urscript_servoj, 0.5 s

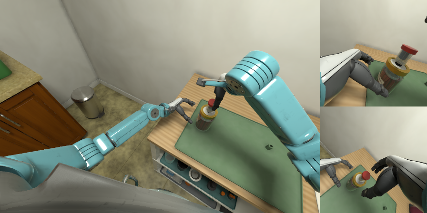R joints 54 20 -49 118 21 -115 63, 465 -101 280, 1 0 -100, 99 -16 1, 68, tips 15 5 125, 24 88 126, 7 88 125. L joints 24 11 -37 78 54 -27 34, 515 -36 105, 1 -87 -50, -100 -1 0, 96, tips 15 10 124, 21 -103 125, 4 -103 126. Torso joints 412. Base. Camera 109 19 642, 59 15 -79, 25 -97 0
servoj([0.9350, 0.3415, -0.8584, 2.0670, 0.3651, -2.0016, 1.1026]) # right
rq_move(74) # right
set_thumb([0.015, 0.005, 0.125]) # right
set_index([0.024, 0.088, 0.126]) # right
set_middle([0.007, 0.088, 0.125]) # right
servoj([0.4240, 0.1866, -0.6445, 1.3579, 0.9390, -0.4792, 0.5983]) # left
rq_move(0) # left
set_thumb([0.015, 0.010, 0.124]) # left
set_index([0.021, -0.103, 0.125]) # left
set_middle([0.004, -0.103, 0.126]) # left
set_torso([0.412])
set_base([0.000, 0.000, 0.0000])

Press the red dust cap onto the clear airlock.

servoj([1.1708, 0.4595, -1.0834, 2.1708, 0.6433, -2.0074, 1.4090]) # right
rq_move(73) # right
set_index([0.024, 0.089, 0.126]) # right
set_middle([0.007, 0.088, 0.126]) # right
servoj([0.4130, 0.2662, -0.6175, 1.4502, 0.9788, -0.5275, 0.6162]) # left
rq_move(1) # left
set_thumb([0.015, 0.009, 0.124]) # left
set_middle([0.004, -0.102, 0.126]) # left
set_base([0.000, 0.000, -0.0003])
